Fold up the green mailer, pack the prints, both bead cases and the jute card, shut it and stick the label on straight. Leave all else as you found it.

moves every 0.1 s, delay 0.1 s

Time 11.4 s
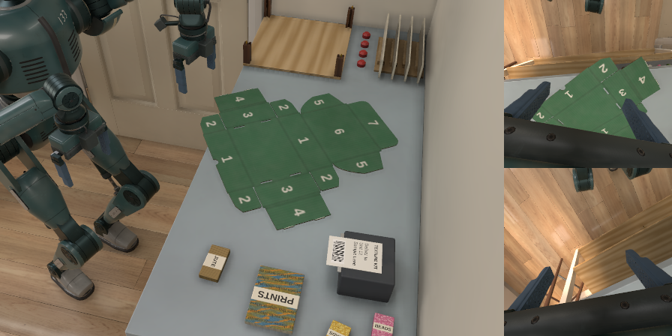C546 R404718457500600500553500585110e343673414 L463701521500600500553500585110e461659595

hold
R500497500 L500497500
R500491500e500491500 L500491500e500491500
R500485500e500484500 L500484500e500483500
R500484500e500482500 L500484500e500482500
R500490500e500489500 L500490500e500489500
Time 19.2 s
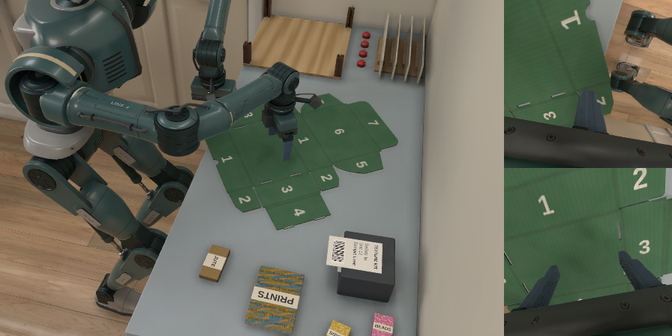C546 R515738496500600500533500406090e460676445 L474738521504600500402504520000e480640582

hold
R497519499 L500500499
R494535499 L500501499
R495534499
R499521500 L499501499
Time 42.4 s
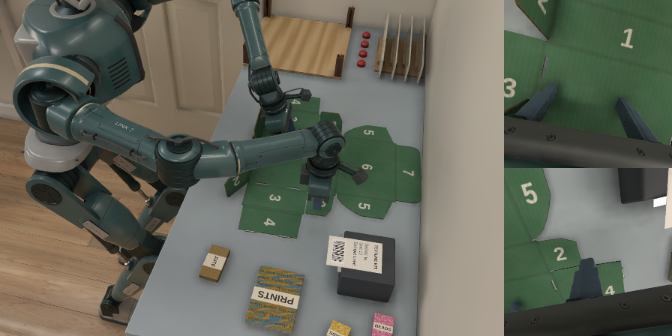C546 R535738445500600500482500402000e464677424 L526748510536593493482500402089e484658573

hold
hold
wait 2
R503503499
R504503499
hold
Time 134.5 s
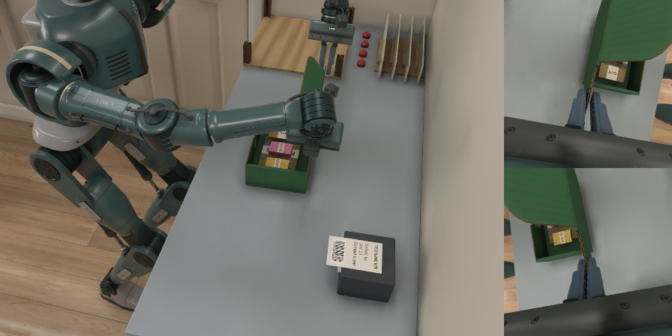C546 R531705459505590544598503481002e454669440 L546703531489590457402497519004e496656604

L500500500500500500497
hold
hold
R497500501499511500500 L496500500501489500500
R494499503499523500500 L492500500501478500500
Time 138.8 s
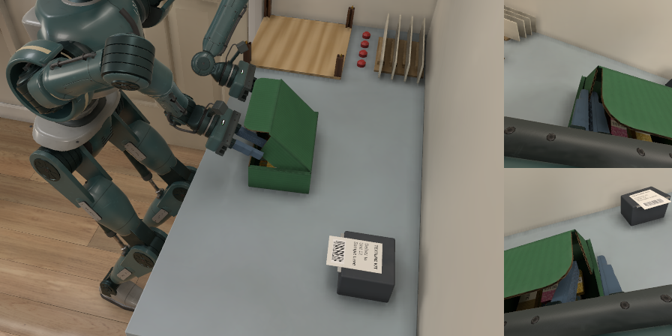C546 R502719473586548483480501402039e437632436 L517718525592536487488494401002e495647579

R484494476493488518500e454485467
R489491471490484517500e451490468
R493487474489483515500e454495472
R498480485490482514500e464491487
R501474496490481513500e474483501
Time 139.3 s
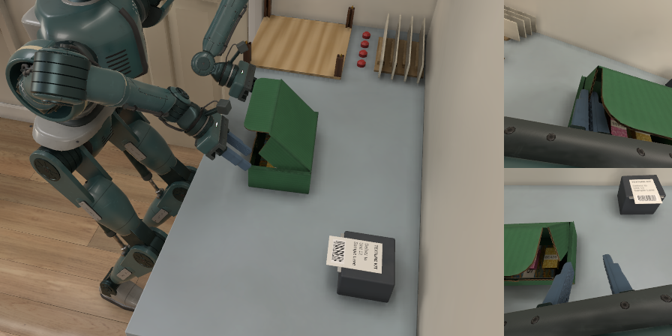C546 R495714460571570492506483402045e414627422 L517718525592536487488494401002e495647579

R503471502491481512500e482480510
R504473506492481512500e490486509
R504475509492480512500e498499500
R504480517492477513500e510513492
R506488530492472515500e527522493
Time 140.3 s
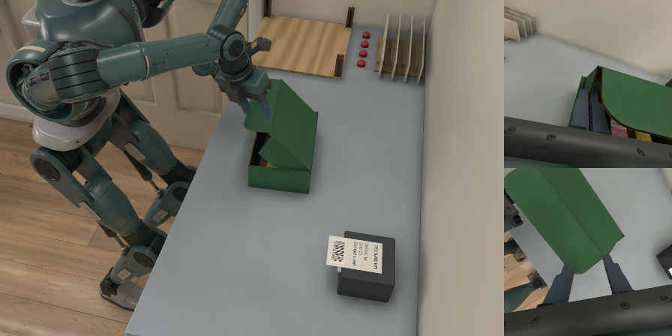C546 R503696485524596516589485457045e433632431 L517718525592536487488494401002e495647579

R521512542500480506500
R519515534501489503500
R510518517
R503515504
R500508499
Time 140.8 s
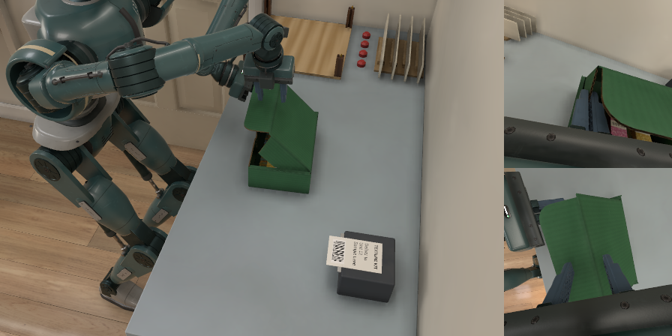C546 R510704501510597521598494481045e446640442 L517718525592536487488494401002e495647579

hold
hold
hold
L501500500501501499530
L501500502503501500500
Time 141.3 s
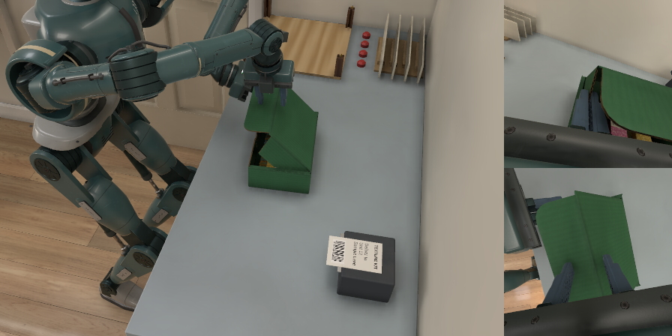C546 R510705501511597521598493481045e446640442 L517718525592536487488495401002e495647579

L494499504503501506500
L486499508503501512500
L484500514502501517500
L489502522501502520500
L503505532500504524500e482489574
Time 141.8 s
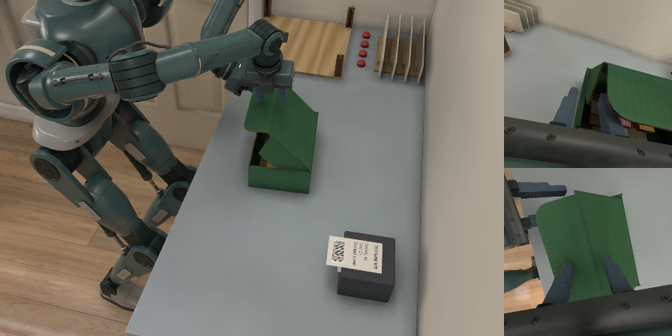C546 R510705501511597521598493481045e446640442 L512718530583554487486497401032e493642593

L517509537498505528500e474499588
L532511523497505530500e480518571
L542510504496506530500e494529538
L546508493497506529500e507532511
L544508492497505527500e515530491
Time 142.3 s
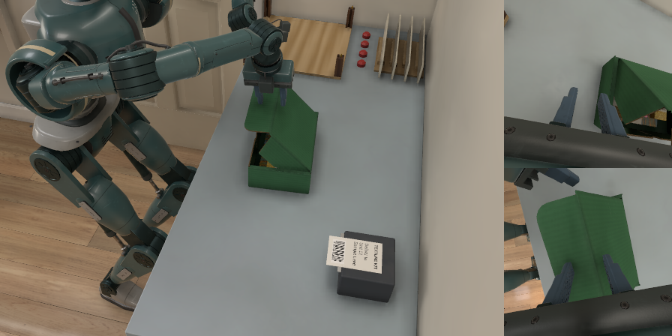C546 R510705501511597521598493481045e446640442 L527722541544587477482483403032e487651622

L538509490498505525500
L532508485498505522500
L528508481499504520500
L526509477499503517500
L525511467499502511500
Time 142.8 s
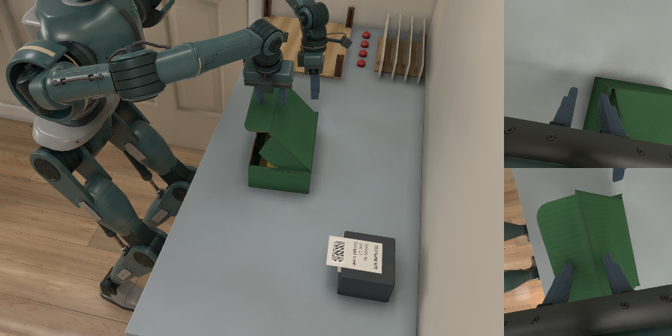C546 R510705501511597521598493481045e446640442 L545727534502596472484473405032e497662602

L519514457
L504514449500500500500
R500502500500499500500 L492512447
R500507499500498500500 L487510452
R499513498499497500500 L486508464
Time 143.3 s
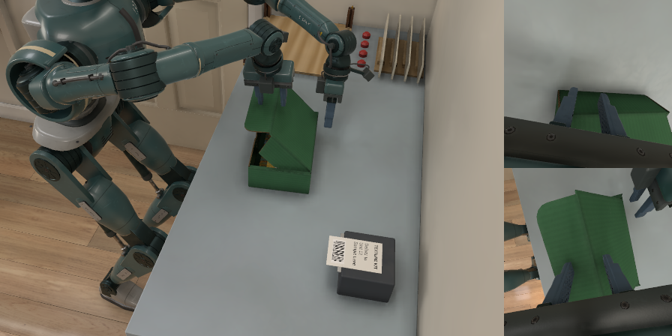C546 R510705501511597521598493482045e446641442 L548734509495596471484471406032e500670576

R498516498499498499500e500501499 L486504483
R498517499499500496500 L487501497
R499519500499500493500 L493500502
R501522499498500491500
R506523498498500489500
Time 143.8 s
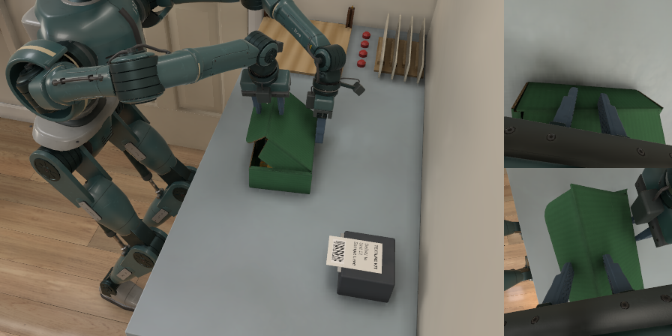C546 R509714500517597520598486484046e446641440 L543735502496596471485471406032e499669576

R508522498498501488500
R506522498497501487500
R502521499497500485500
R497519500497500485500e498494502
R495516500498500488500e499500499
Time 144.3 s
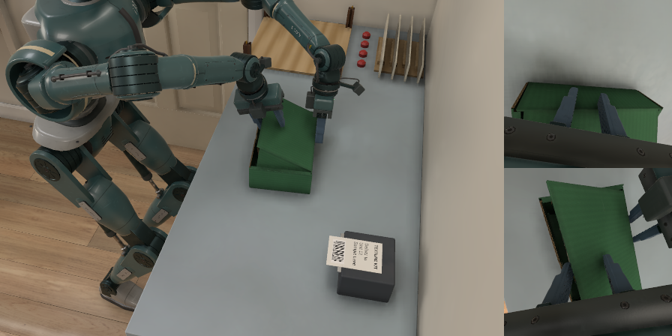C546 R510724500539591516592464485046e445639441 L543735502496596471485471406032e499669576

R496509500
R498504500
R500501500500500500500
hold
R500501500
R499502500500500500525
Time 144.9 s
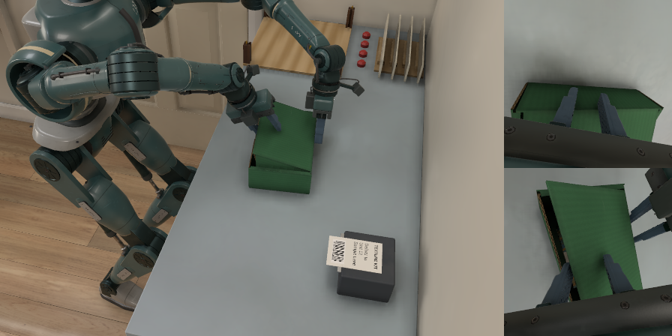C546 R509727500546587515589456486047e445639441 L543735502496596471485471406032e499669576

R497503501499501501500
R496504501498501501500
R497503501497501500500
R496504501497501500500
R495505501498501502500
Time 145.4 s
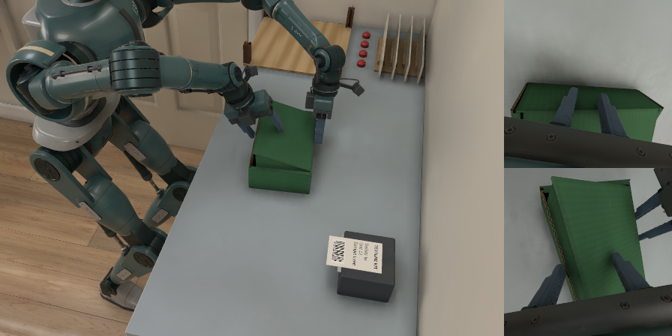C546 R507729501546588511589456486072e446638443 L543735502496596471484471406032e499669576

R494508501499501507500
R494511501499501513500
R494513501500501515500
R496514501501501511500
R497512501501500506500
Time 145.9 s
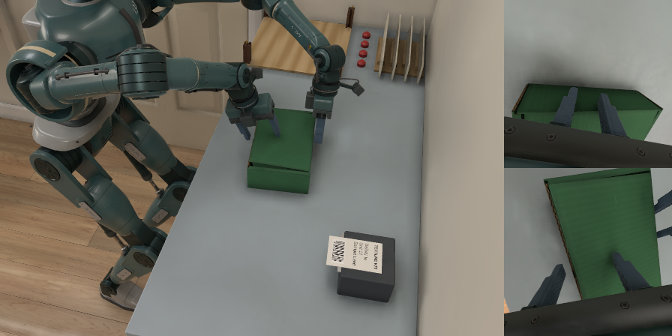C546 R505734501530595509595472484072e449643444 L543735502496596471484471406032e499669576

R498509501
R498506501
hold
R498506500500500502500
hold
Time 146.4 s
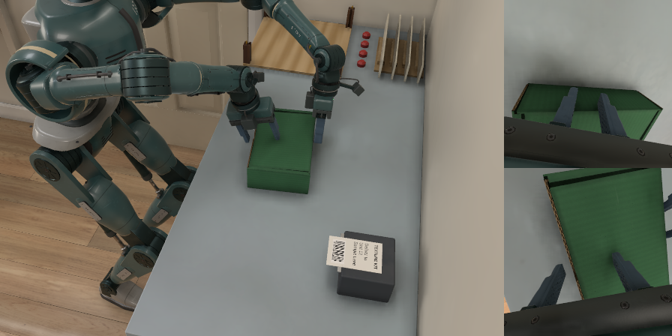C546 R505735501529595509595472484072e449644444 L543735502496596471484471406032e499669576

hold
R498487499500500502460 L506490502500500500468
R498469495500500501460e488483493 L511479506
R501462485500500496460 L508469511
R504471473498501493465 L499467517501500499500
R511485458497502489500 L487475529503500497500
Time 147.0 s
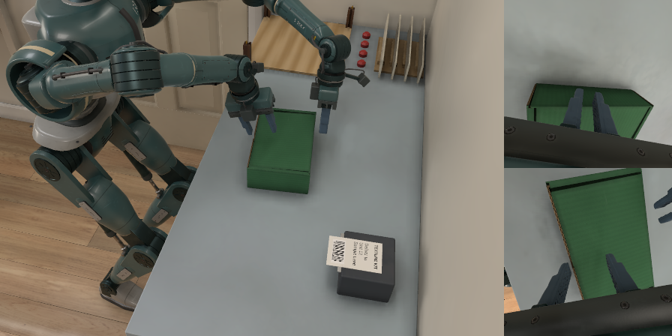C546 R504724496533594508594469484045e442637439 L545725506496596471484471406007e499663580

R516494444495502485500e477506465 L476487541506499495500e494471548
R517498438495502483500e475522455 L470493547507498494500
R517500437495503483500e473531454 L468494547507499494500
R518500437494503483500e473529462 L467495548507499494500
R518499437494503483500e472532466 L467496549507499494500
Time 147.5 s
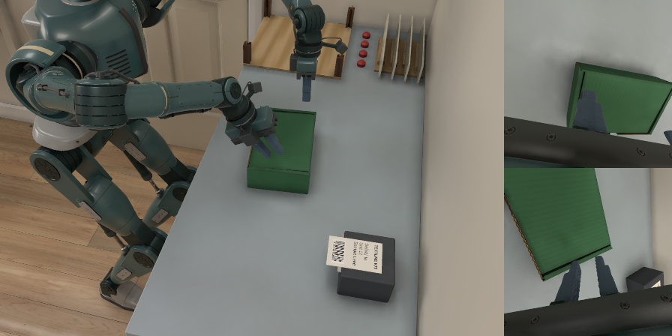C546 R513721466558582499581443484023e429647418 L531719528506598481484483403000e493650606

R518498437494503483500e472531471 L468495548507499494500
R518499436494503483500e474527477 L468495548508499494500
R518499438494503483500e477525482 L468495548508498494500
R517498438494503482500e478530484 L470495545507499494500e477504538
R517498437494503482500e479535486 L481498528e485508525
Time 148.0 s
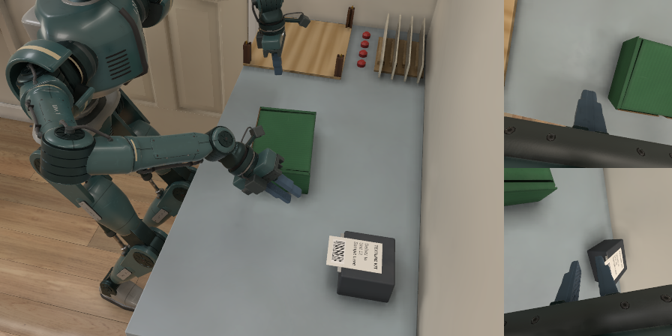C546 R523720432580559488558419488023e415662406 L514716553519598494485497401000e481647629

R516499441494503484500e483535490 L494500510502500499500e495504508
R510500463496502490500e490522495
R503499487e496510498 L500500500
Re500502500
hold
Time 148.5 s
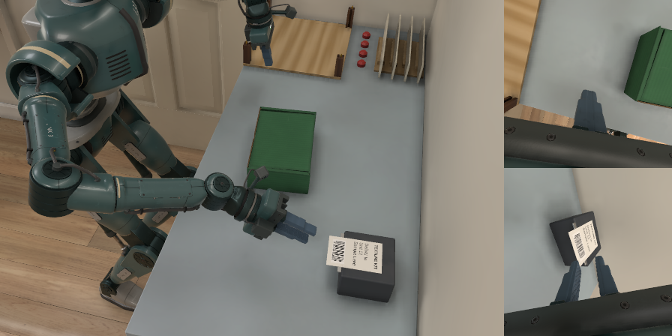C546 R528720412589542482541409492023e410672403 L510715558521598497485500401000e479647631

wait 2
R500500501
hold
R500500501
R500500501
hold
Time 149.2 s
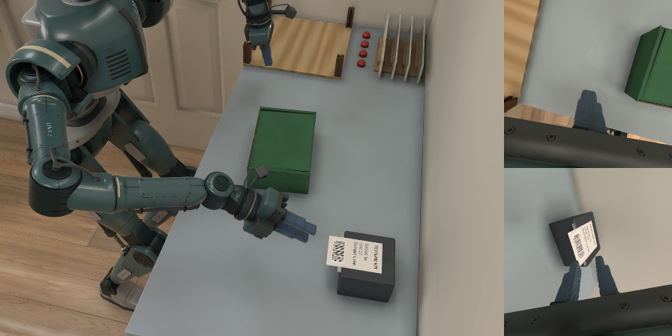C546 R528720413589542482541409492023e410672403 L510715558521598497485500401000e479647631

hold
R506511500
R513521500500499500500e511521504 Le500500499
R515524499e510529505
R514519498500499500500e511526506
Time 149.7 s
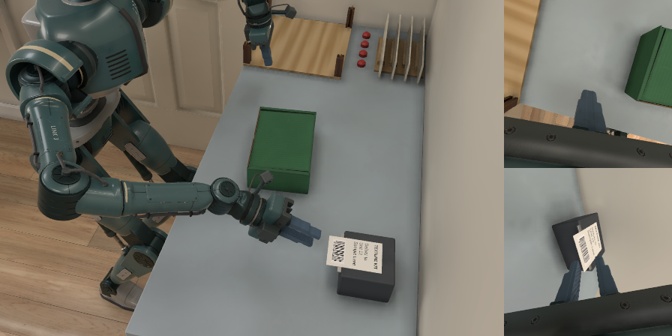C546 R533727413589542483542409492023e414679404 L510716558521598497485500401000e479647631

R513511498e511517506
R513507498
R512505497
R512503498
R507502499
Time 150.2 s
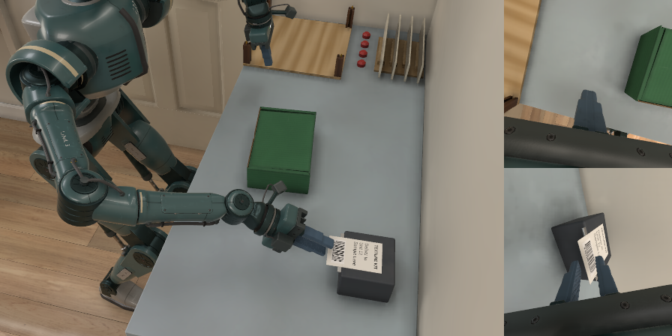C546 R540731411589542484542409493023e420684408 L510715558521598497485500401000e479647631

hold
hold
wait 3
R500501499
R500501498
hold
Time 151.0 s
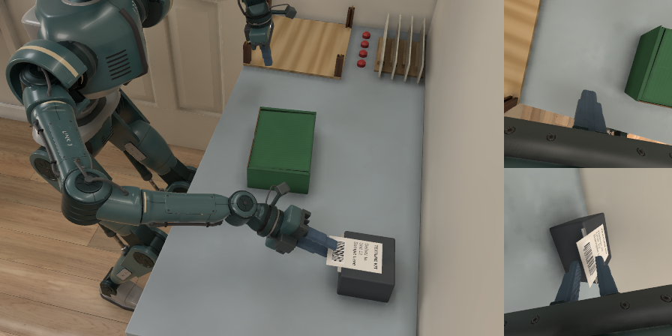C546 R540732411589542484542409493023e420685408 L510716558521598497485500401000e479647631

hold
hold
R500500500500500500496e499504500
R500499500e498506500
R500499500500500500496
R500499500500500500496
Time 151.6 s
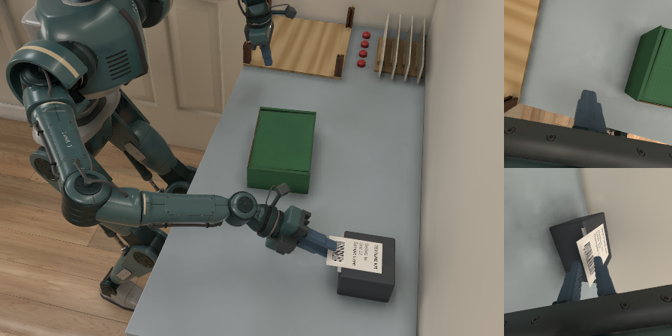C546 R540731411589542484542409493019e420686408 L510715558521598497485500401000e479647631

hold
R500500500500500500496
R500500500
R500500500500500500497
hold
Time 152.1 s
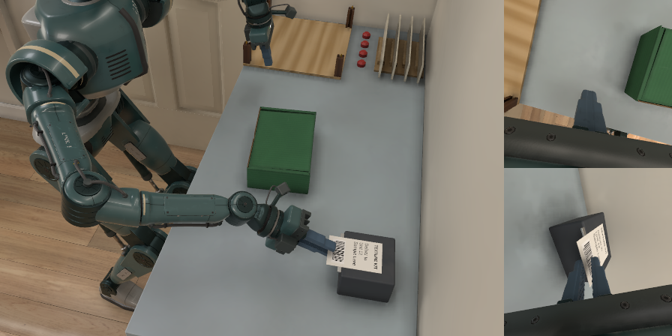C546 R540731411589542484542409493008e420686408 L510716558521598497485500401000e479647631

R500500500500500500497
hold
hold
hold
hold
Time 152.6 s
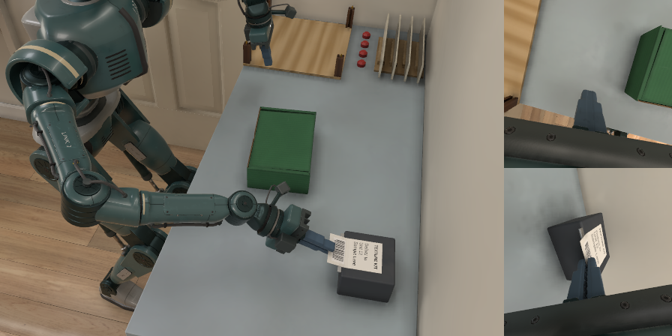C546 R540731411589542484541409493002e420686408 L510715558521598497485500401000e479647631

Re498503500
R500502500501500501497
R500501500
R500499500
R497496501
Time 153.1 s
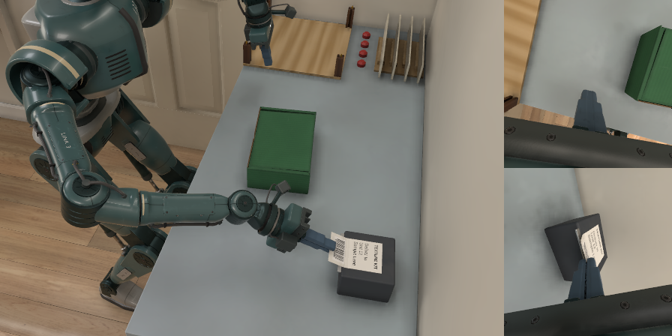C546 R541729411590541484541409493000e419686408 L510715558521598497485500401000e479647631

R494484502
R489470503
R487461503
R485465512
R484475527
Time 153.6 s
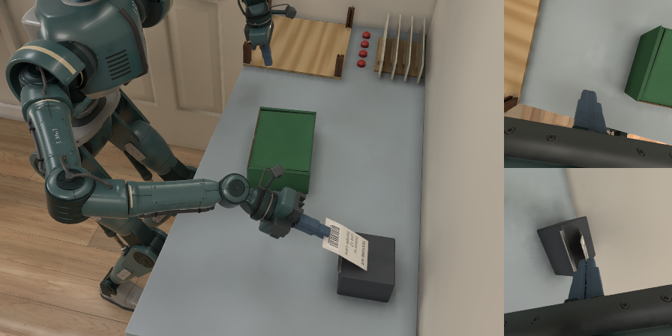C546 R535715413589542484542409492000e414678404 L510715558521598497485500401000e479647631

R485486542500500501500
R485495553500499501500e505499502
R485500559500499501500e512500505
R485502560500499501500e518503508
R485502560e523505511
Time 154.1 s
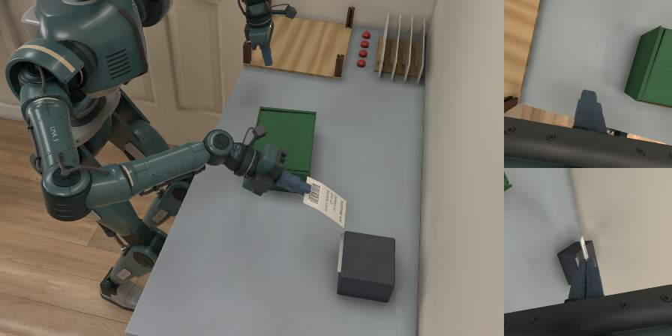C546 R526711441589544485543410493000e417678405 L510716558521598497485500401000e479647631

R485502560500499501500e526501513
R486500560500499502500e530498516 L507498488497500501500
R485501560e534500521 L517497466491501502500
R485503559e535504524 L525497450487503502500
R485502560500499501500e537506530 L528495443485503502500
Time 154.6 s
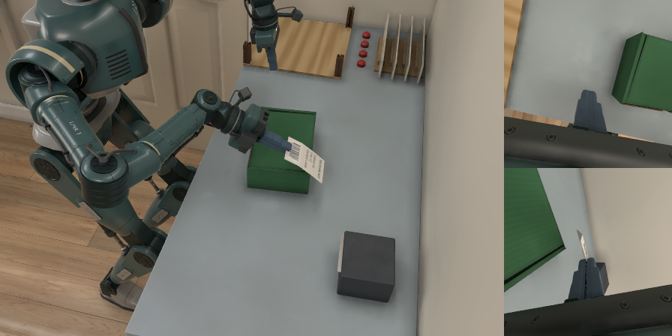C546 R518712474588545486545411493000e433679415 L517714546518597486483489402000e484647624

R485501560500499502500e538506536 L528494441484503502500
R485501560e538504541 L528494440484503502500
R489501546 L522496454487503502500
R495500522 L511498477
R499500505 L503498494
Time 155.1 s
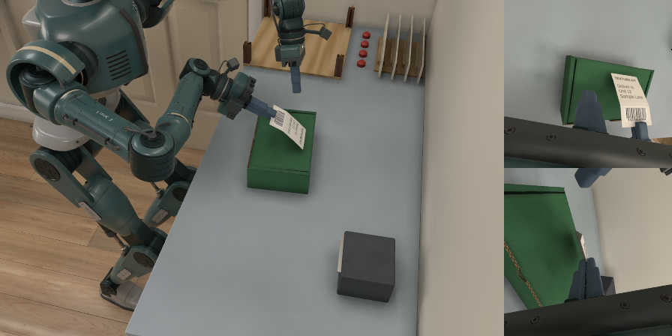C546 R511712499587547486546412493000e449681432 L529712522514592464479467408000e492651609

hold
hold
R499510500500498498500e498501498 L497505488
R496519501500497495500e502483502 L493509475
R495523500e507471508 L492511470
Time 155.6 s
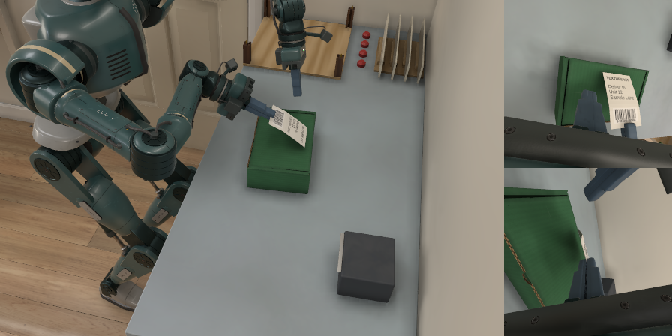C546 R510716499589544489543410494000e449678432 L527714516514592464479467408000e494650605

R495521500e509468514 L493510471
R494520501500500500500e509475516 L493511472
R493519500e508482516 L492513472
R493518500e508485518 L492515475
R494516501e507488516 L492517479
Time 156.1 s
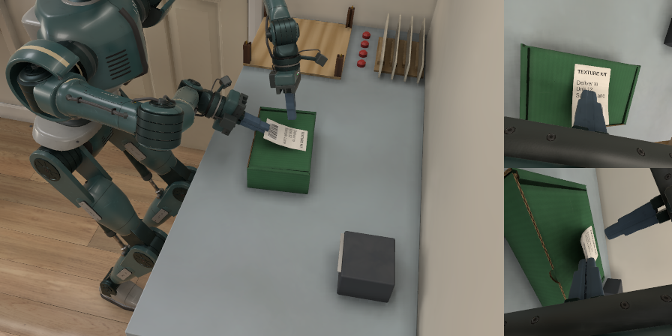C546 R507726500590542489542409495000e453667438 L524720502514592464479467408000e496651593

R496509501e504494510 L493519483
L493521485
L496517491
R500500500 L498513497
L500508500
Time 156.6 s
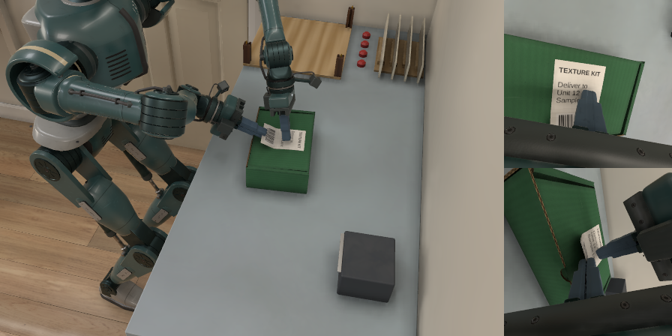C546 R506729500590543489542409495000e455664443 L521730495514592464479467408000e498656584

L501505500
L508504499
L517503497
R499500501500500500500 L524504497
L526504497
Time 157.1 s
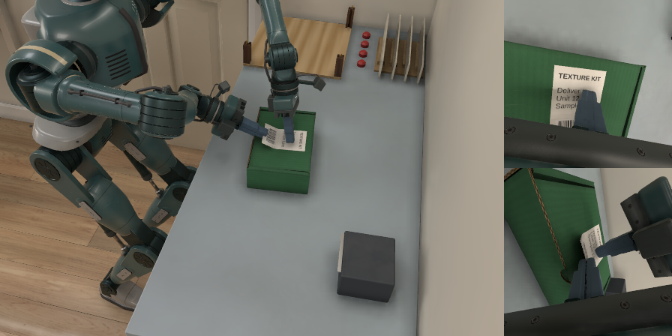C546 R507729500590542489542409495000e455664443 L525730494513592463479466408000e499658582

L527504497
L525504496
L518504498
hold
hold
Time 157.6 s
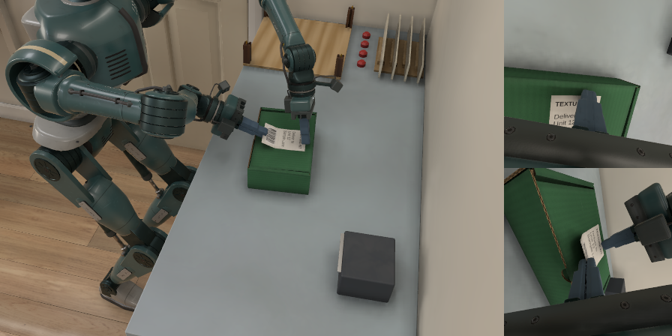C546 R506729500590542489542409495000e455664443 L534730493513592464479467408000e499662579

hold
R498500500500500500512 L505505500
R498499500500501500500 L504506500
R497498501
R494497501500501501500
R489493502
